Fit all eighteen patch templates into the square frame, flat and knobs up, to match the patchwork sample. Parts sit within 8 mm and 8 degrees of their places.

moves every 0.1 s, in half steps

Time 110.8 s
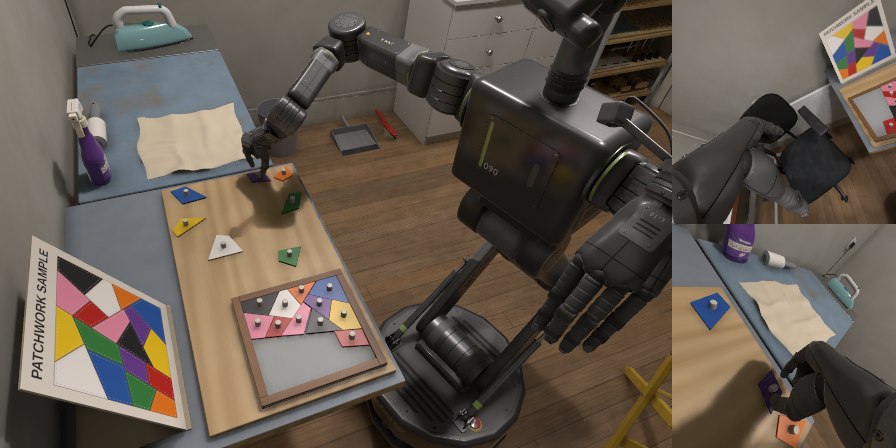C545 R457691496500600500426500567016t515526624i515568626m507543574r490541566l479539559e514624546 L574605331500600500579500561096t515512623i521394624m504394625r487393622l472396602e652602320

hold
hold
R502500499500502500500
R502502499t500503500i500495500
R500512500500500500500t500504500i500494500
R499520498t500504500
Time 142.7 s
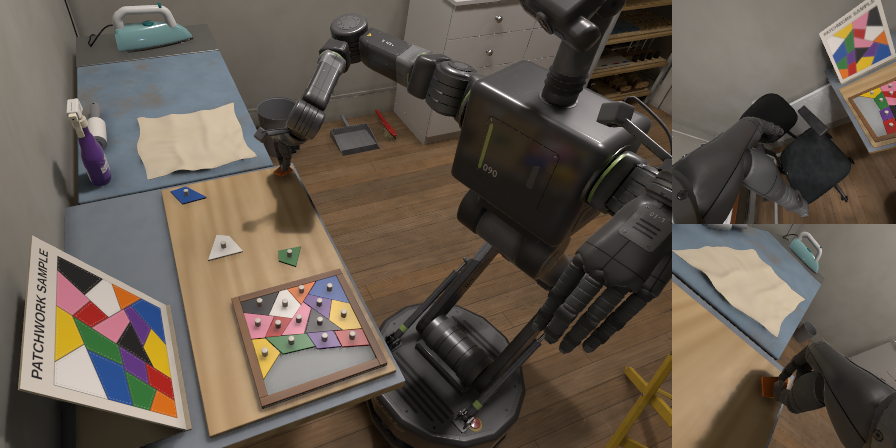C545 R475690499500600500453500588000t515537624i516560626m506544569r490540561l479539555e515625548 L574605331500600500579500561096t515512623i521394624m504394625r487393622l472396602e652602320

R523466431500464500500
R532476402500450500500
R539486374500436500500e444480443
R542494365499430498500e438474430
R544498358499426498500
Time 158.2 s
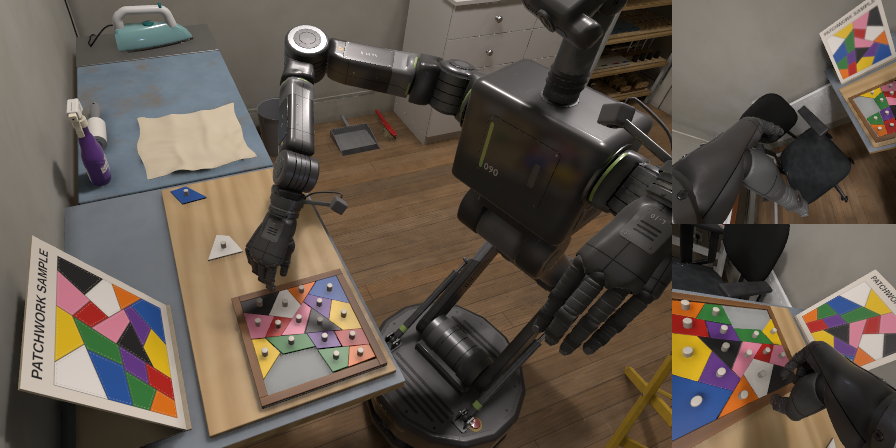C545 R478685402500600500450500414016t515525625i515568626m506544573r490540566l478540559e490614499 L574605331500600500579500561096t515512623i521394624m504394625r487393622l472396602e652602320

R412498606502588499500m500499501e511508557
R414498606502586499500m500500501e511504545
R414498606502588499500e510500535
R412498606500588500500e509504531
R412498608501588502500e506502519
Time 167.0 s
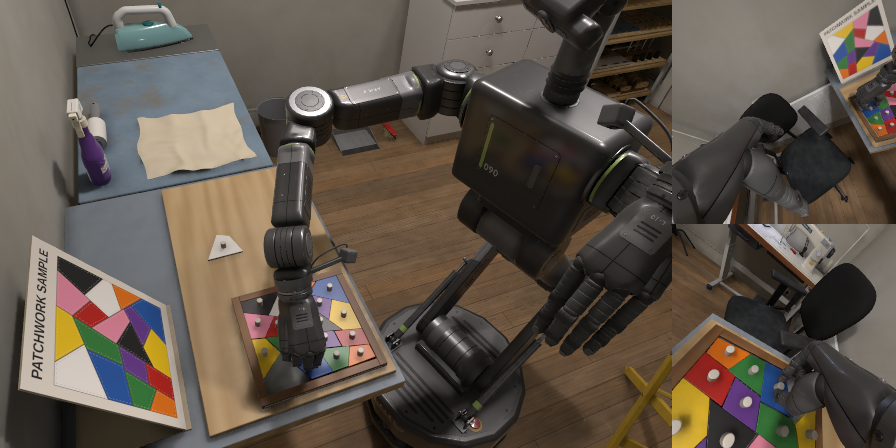C545 R498694361500600500526500403002t515534624i516556626m506544567r490541559l478541553e493628459 L574605331500600500579500561096t515512623i521394624m504394625r487393622l472396602e652602320

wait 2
Rt501503499i500497499
R501496502t499500500i500499500
R501494502t500499500i500501500
R501492502t500498500i500502500
R501484504i500502500
R500478506500502500500t500497500i499503500
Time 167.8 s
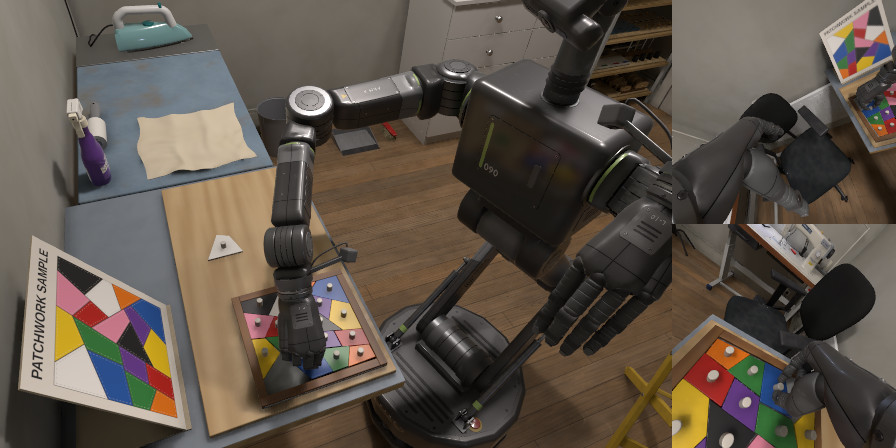C545 R498693361500600500526500403005t515531624i516558626m506544567r490541559l478541553e493628459 L574605331500600500579500561096t515512623i521394624m504394625r487393622l472396602e652602320

R493466515500510500500t500492500i499510500m500500502r500500502l500500502
R483460529500520500500t500494500r500499505l500499504
R462462555500538500500t501497500m500500502
R448476577500554500500m500500502r500499504l501499503e485440573
R434488597500568500500m500500502r500500502l501499502
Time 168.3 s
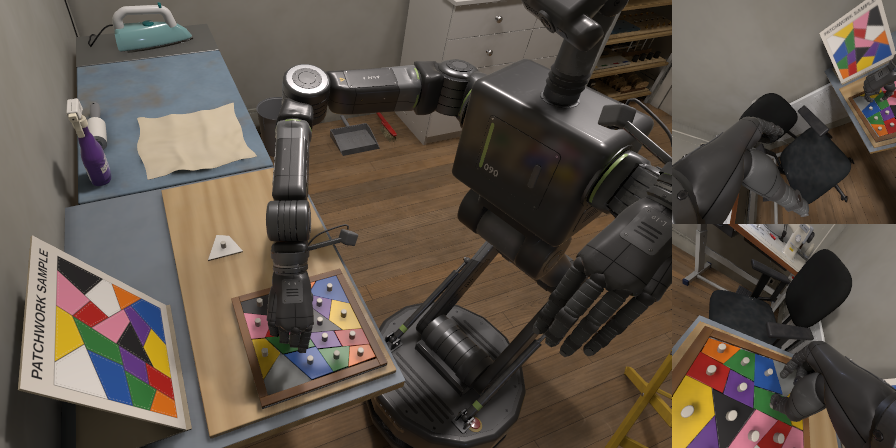C545 R492686369500600500504500400016t515526624i515568626m507544569r490540564l478539558e490619469 L574605331500600500579500561096t515512623i521394624m504394625r487393622l472396602e652602320

R429494602500574500500m500500502r500500502l501500502
R426496606499578498500m500500502
R426498606499580498500m500500502l500500501
R425498608500580500500m500500502e502492573
R426498606502580499500m500500502e504496568
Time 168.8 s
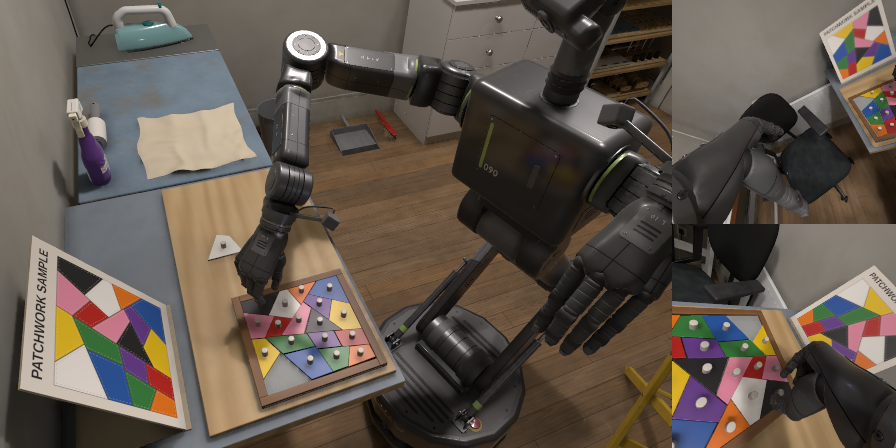C545 R474686393500600500445500416016t515526624i515568626m507544572r490540566l479539560e489612489 L574605331500600500579500561096t515512623i521394624m504394625r487393622l472396602e652602320

R426498606502580499500m500500502e506500559
R426498606500578500500e506502549
R425498608500580500500
R426500606500578500500
R431506600502574499500
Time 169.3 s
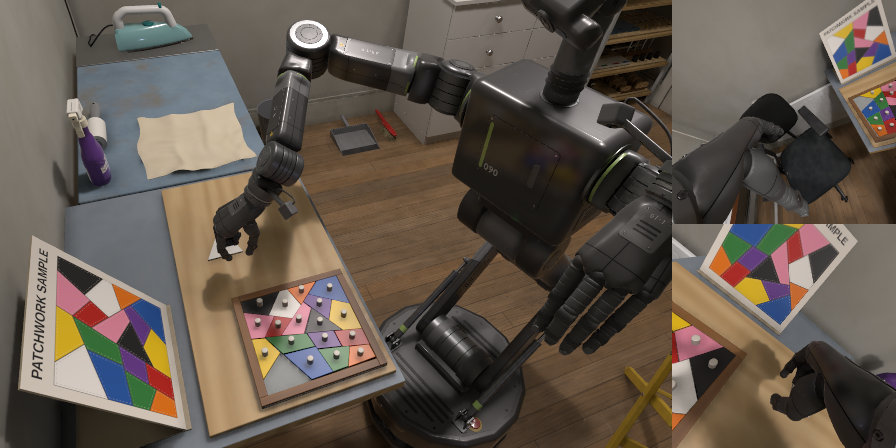C545 R456685418500600499406500466015t515526624i515568626m507543574r490540566l478539560e490613502 L574605331500600500579500561096t515512623i521394624m504394625r487393622l472396602e652602320

R438514589502566499500e502506512
R454524569502552499500
R469530546501536502500
R485524524501518502500
hold
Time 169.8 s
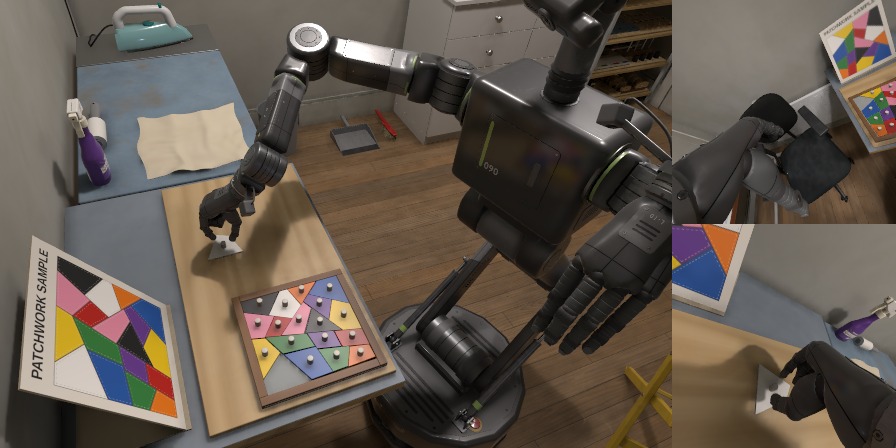C545 R445691433500600500400500504015t515526624i515568626m507544574r490540566l478539560e491616504 L574605331500600500579500561096t515512623i521394624m504394625r487393622l472396602e652602320

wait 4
R502498499
hold
R502498499
hold
hold
R502510499t500505500i501493500
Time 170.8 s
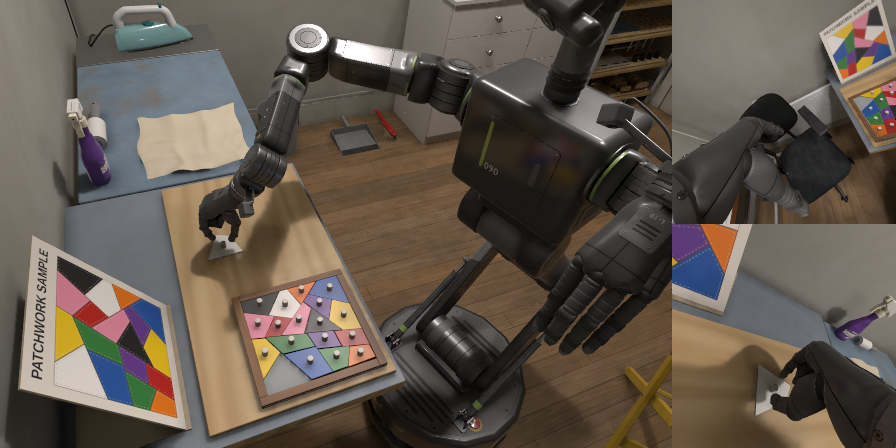C545 R445691433500600500400500505015t515526624i515568626m507544574r490540566l478539560e490616504 L574605331500600500579500561096t515512623i521394624m504394625r487393622l472396602e652602320

R502520499
R503522501t499505500i500493500
R501516502t499505500i500493500
R501508502t500505500i500493500
Rt500505500i501493500
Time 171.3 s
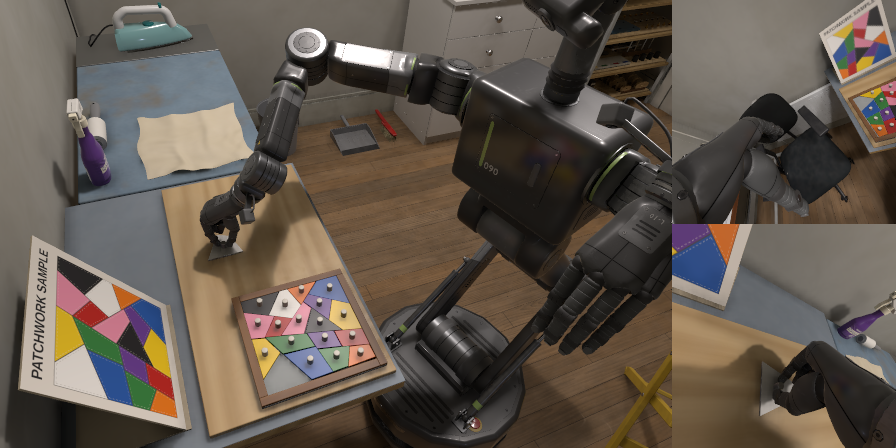C545 R445695432500600500400500505003t515533625i516558627m507544574r490540566l478539560e490618503 L574605331500600500579500561096t515512623i521394624m504394625r487393622l472396602e652602320

Rt500503500
Rt500504498i501493497r500500499l501500499
Rt501506498i501491497m500500497r500500497l501500497
Ri501492497
Ri501494498m500500497r500500497
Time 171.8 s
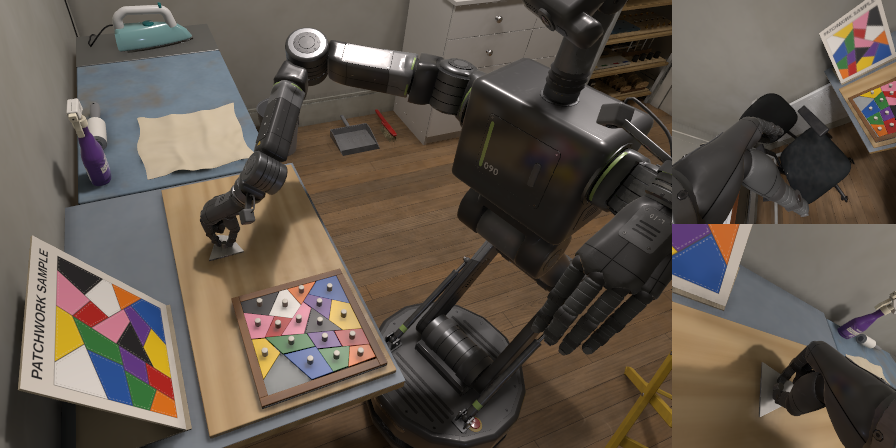C545 R445696432500600500400500505002t515533625i516556626m507544571r490540563l479539557e490618503 L574605331500600500579500561096t515512623i521394624m504394625r487393622l472396602e652602320

Rm500500497r500500497l500500498
R500494500m500500497l500501498
R500488500
R502476499m500500497r500501498l500501498
R505466496500496500500
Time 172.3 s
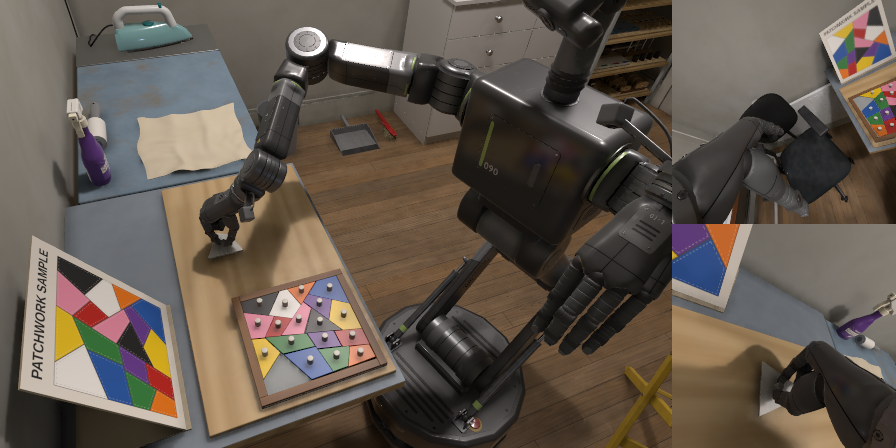C545 R445693432500600500400500505002t515533625i516556626m507544567r490540560l478540554e490617503 L574605331500600500579500561096t515512623i521394624m504394625r487393622l472396602e652602320

R510460486500490500500
R516460473500480500500
R529466448500460500500e499482492
R540474421500442500500e498482482
R550486400500428500500e495488466
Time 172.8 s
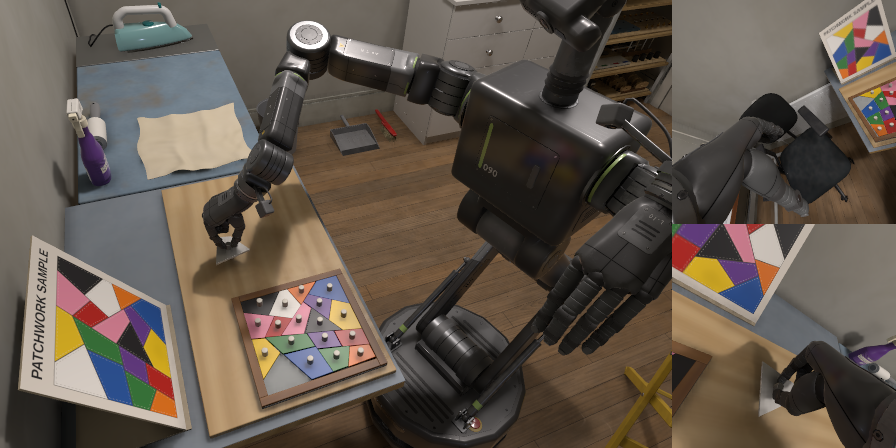C545 R451686421500600500403500476002t515533625i516556626m507544566r490541559l478540554e490614502 L574605331500600500579500561096t515512623i521394624m504394625r487393622l472396602e652602320

R555490390500420500500e493496462
R560496386500416500500e493500454
R560498386500416500500e494498445
R558496387498416501500e495498436
R558498387497416499500
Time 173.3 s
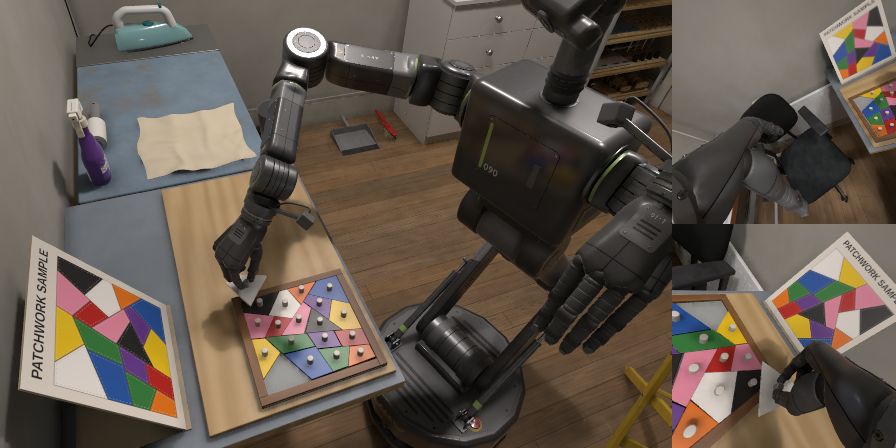C545 R464685397500600501434500425002t515533625i516556626m507544566r490541559l478540554e489612490 L574604331500600500579500561096t515512623i521394624m504394625r487393622l472396602e652602320

R558500387497416499500
R558500387497416499500
R557498388500416500500
R557500388500416500500
R555502395498420501500
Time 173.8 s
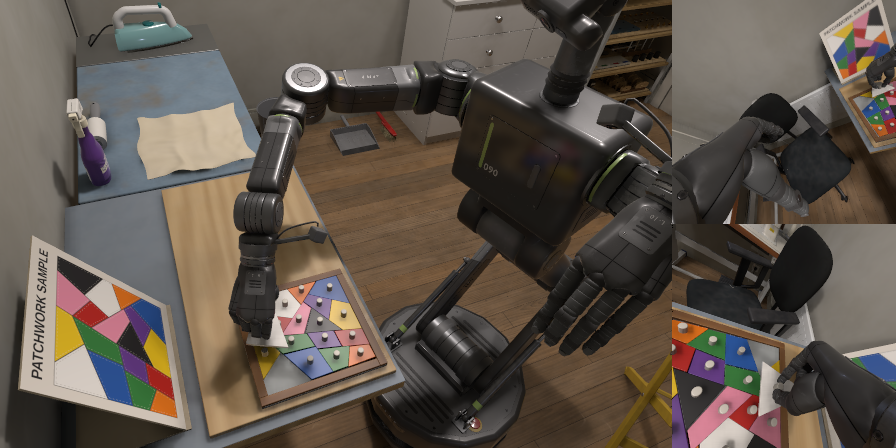C545 R478685370500600501497501400002t515533625i516556626m507544566r490541559l478540554e490621469 L574605331500600500579500561096t515512623i521394624m504394625r487393622l472396602e652602320

R552506406498428501500
R539510429498444501500
R528514452498462501500
R512520479498480501500
R504522494e511510482
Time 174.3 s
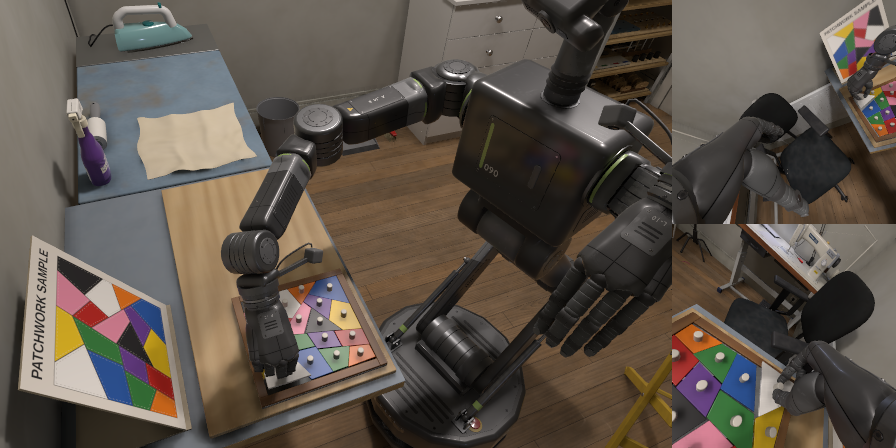C545 R487689354501600500538500407002t515533625i516556626m507544566r490541559l478540554e498632448 L574605331500600500579500561096t515512623i521394624m504394625r487393622l472396602e652602320

R499516503
hold
hold
hold
hold
hold
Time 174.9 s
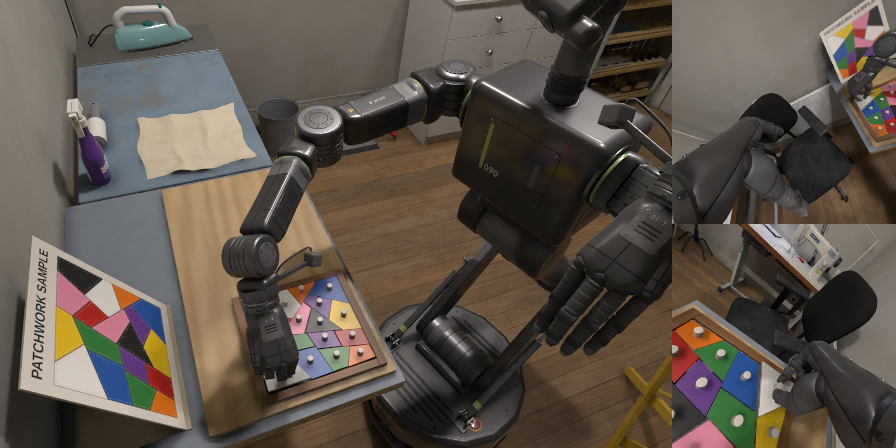C545 R487691354500600500538500407002t515533625i516556626m507544566r490541559l478540554e498632448 L574605331500600500579500561096t515512623i521394624m504394625r487393622l472396602e652602320

R498496505
hold
hold
hold
R503504501500498500500
R504510501500496500500
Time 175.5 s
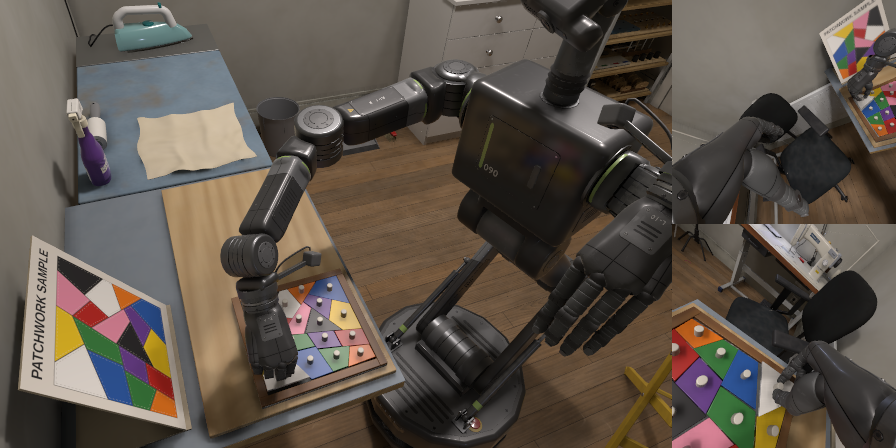C545 R486691354500600500538500408002t515533625i516556626m507544566r490541559l478540554e498632448 L574605331500600500579500561096t515512623i521394624m504394625r487393622l472396602e652602320

R504514501
R501512502
R499508503
R501504502
hold
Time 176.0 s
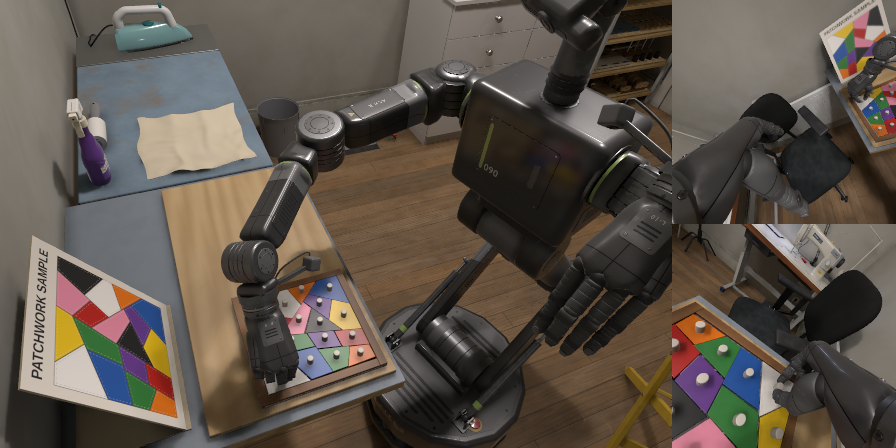C545 R486694354500600500540500408002t515533625i516556626m507544566r490541559l478540554e499634447 L574605331500600500579500561096t515512623i521394624m504394625r487393622l472396602e652602320

R501500504
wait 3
R501498502t501503499i501497499
Rt501500500i500500501
R501496502t500499500i500501500
R501492502t500498500i500501499
R501486502t500498500i500503499
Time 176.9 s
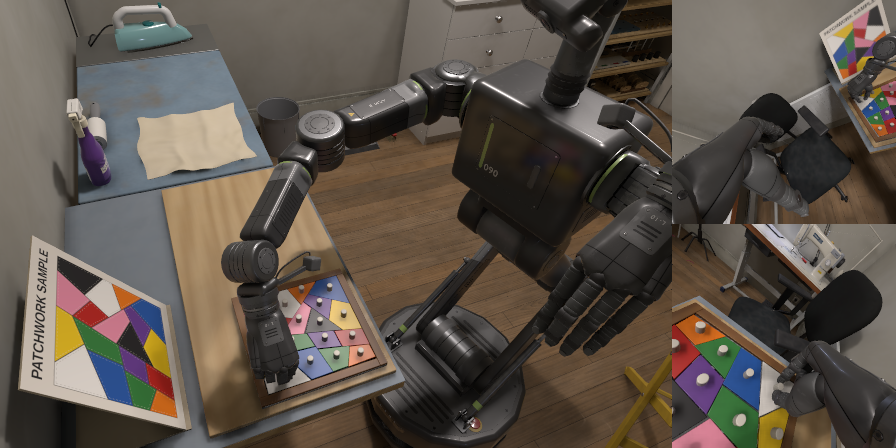C545 R487694354500600500540500408004t515531625i516557627m507544566r490541559l478540554e499634447 L574605331500600500579500561096t515512623i521394624m504394625r487393622l472396602e652602320

R501476504t500497500i499506500
R500462506t500492500i499511499m500500502r500500502l500500502
R501450510498504501500t500488500i499513499r500501503
R505440521500512500500t500484500i499516499r500500504
R514432535500520500500i500513500m500500502r500501503l500500502e471444558
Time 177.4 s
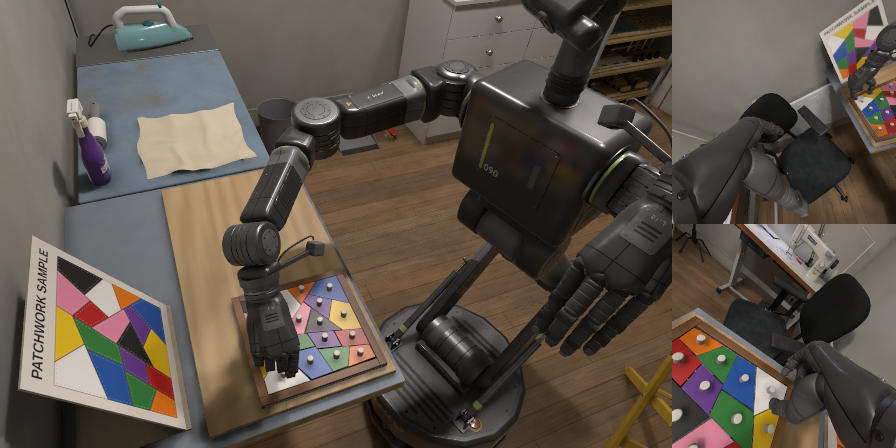C545 R487684356500600500535500406027t515517625i515575625m507544568r490541563l478540556e497629450 L574605331500600500579500561096t515512623i521394624m504394625r487393622l472396602e652602320

R521426556500530500500t500495500m499500506r500500502
R528424575500540500500r500500502l500500502
R536426593500548500500
R542430604499556498500
R548436615499562498500r500499501l501500501e506398616
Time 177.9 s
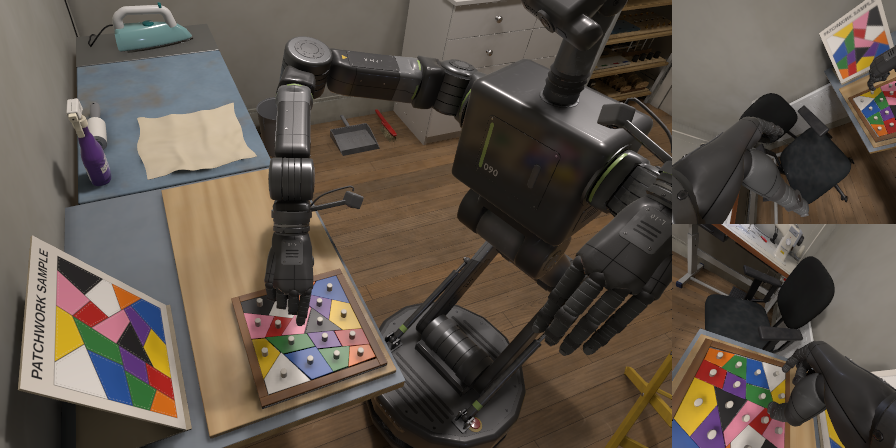C545 R493669373499600500505500400032t515514625i515579626m506544574r490541565l478540558e490610474 L574605331500600500579500561096t515512623i521394624m504394625r487393622l472396602e652602320

R550440622501568497500e517408611
R552448626501570497500e522428602
R551456624501570497500l500499501e524450593
R541468602499558498500
R530482574502542499500
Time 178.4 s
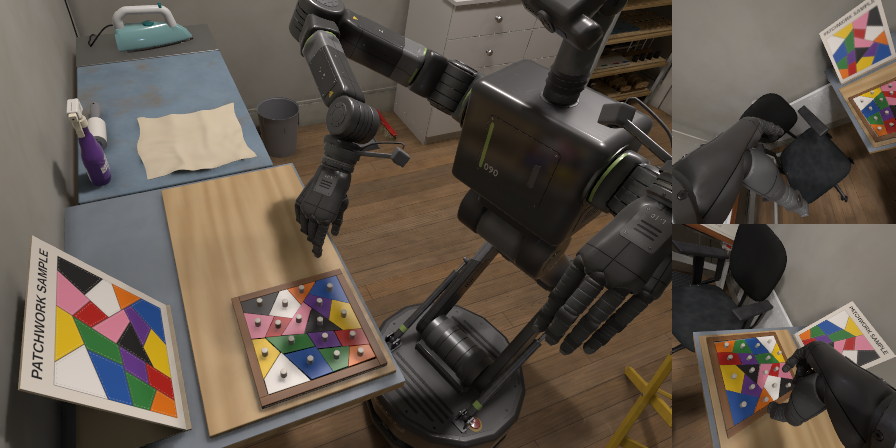C545 R504657402500600498450498413032t515515625i515579626m506544574r490540566l478539559e495594498 L574605331500600500579500561096t515512623i521394624m504394625r487393622l472396602e652602320

R516492541502524499500
hold
hold
hold
hold
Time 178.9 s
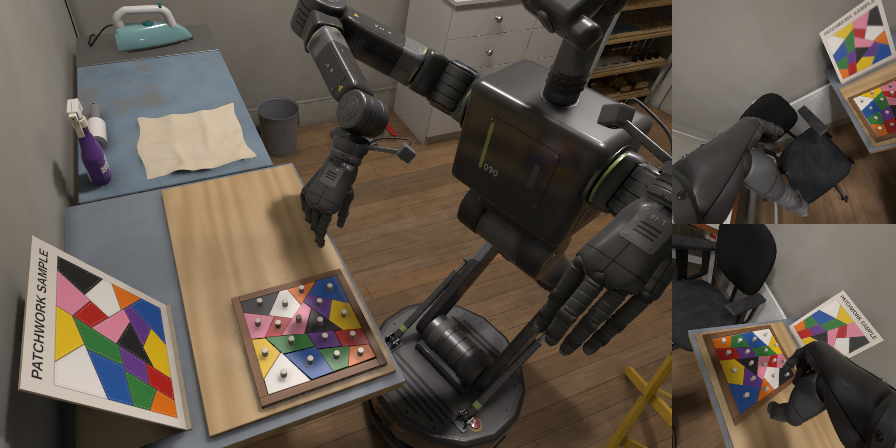C545 R506656405500600499444499417032t515515625i515579626m506544574r490540566l478539559e495593501 L574605331500600500579500561096t515512623i521394624m504394625r487393622l472396602e652602320

hold
hold
hold
hold
hold
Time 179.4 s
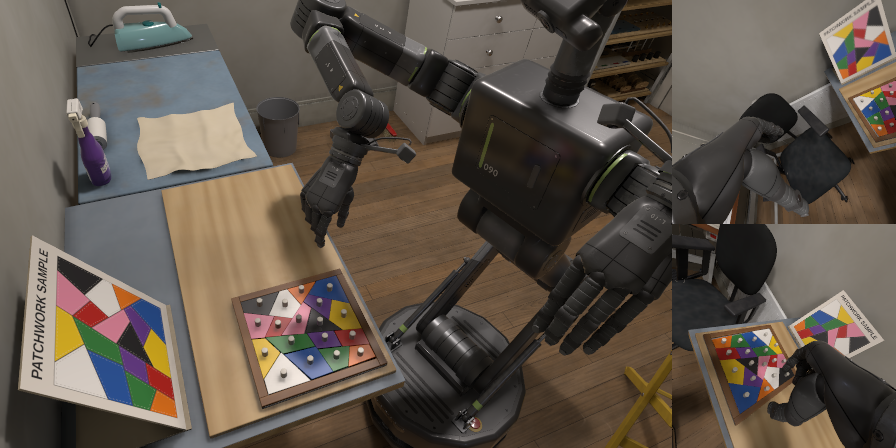C545 R506656405500600500444500417032t515515625i515579626m506544574r490540566l478539559e495593501 L574605331500600500579500561096t515512623i521394624m504394625r487393622l472396602e652602320

hold
hold
hold
hold
hold
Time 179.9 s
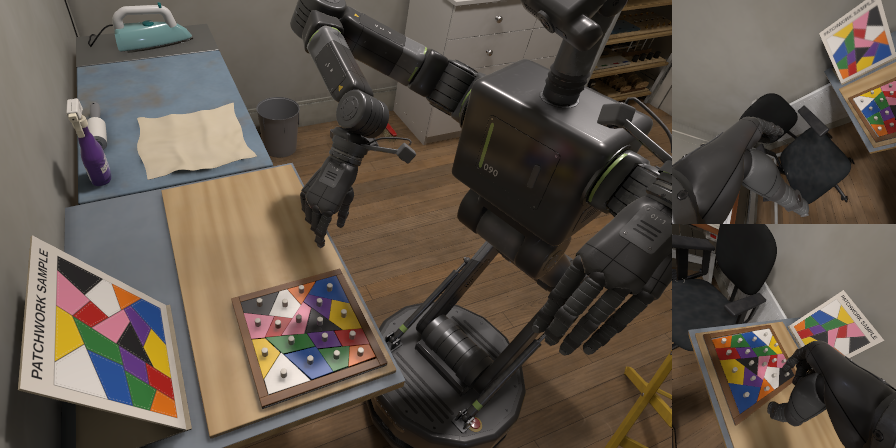C545 R506656405500600500444500417032t515515625i515579626m506544574r490540566l478539559e495593501 L574605331500600500579500561096t515512623i521394624m504394625r487393622l472396602e652602320

done
